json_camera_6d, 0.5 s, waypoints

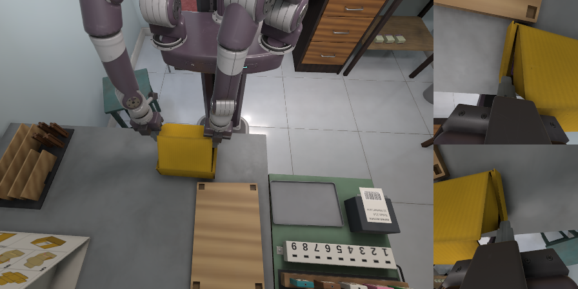R -227 -29 792, 12 51 85, -99 0 14, 0. L -6 -5 796, -11 50 86, -99 -12 -6, 0. Base. Camera 799, -1 -45 -89
{"right": {"position": [-0.227, -0.029, 0.792], "rotation": [-0.068, 0.861, -0.505, -0.990, 0.003, 0.139], "gripper": 0.000}, "left": {"position": [-0.006, -0.005, 0.796], "rotation": [-0.067, 0.856, -0.513, -0.991, -0.115, -0.063], "gripper": 0.000}, "base": [0.000, 0.000, 0.000]}

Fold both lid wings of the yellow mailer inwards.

{"right": {"position": [-0.221, -0.055, 0.706], "rotation": [0.347, 0.852, -0.391, -0.938, 0.322, -0.131], "gripper": 0.000}, "left": {"position": [-0.006, -0.004, 0.797], "rotation": [-0.068, 0.859, -0.508, -0.991, -0.115, -0.062], "gripper": 0.000}, "base": [0.000, 0.000, 0.000]}
